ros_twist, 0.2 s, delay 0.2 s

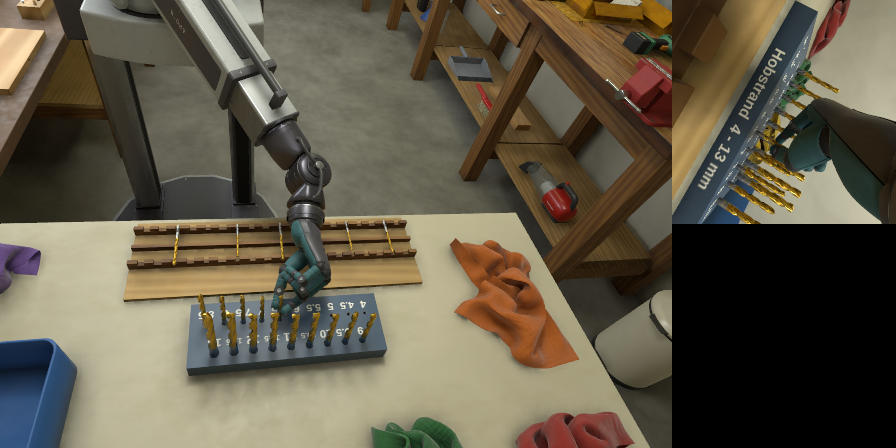R 668 205 877, 63 -72 -31, 73 68 -9, 0, tips 21 41 122, 20 59 122, 6 29 74, -9 26 81, -17 28 71. Base. Camera 988 141 1468, -61 24 -75, 19 97 15

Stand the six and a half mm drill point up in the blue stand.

twist: {linear: {x: 0.000, y: 0.000, z: 0.000}, angular: {x: 0.00, y: 0.00, z: 0.00}}
gripper: {position: 0.000}
thumb: {thumb_x: 0.002, thumb_y: -0.012, thumb_z: 0.000}
index: {index_x: 0.000, index_y: 0.005, index_z: 0.001}
middle: {middle_x: 0.000, middle_y: 0.000, middle_z: 0.000}
ring: {ring_x: 0.000, ring_y: 0.000, ring_z: 0.000}
little: {little_x: 0.000, little_y: 0.000, little_z: 0.000}
cmd_vel: {linear: {x: 0.000, y: 0.000}, angular: {z: 0.00}}
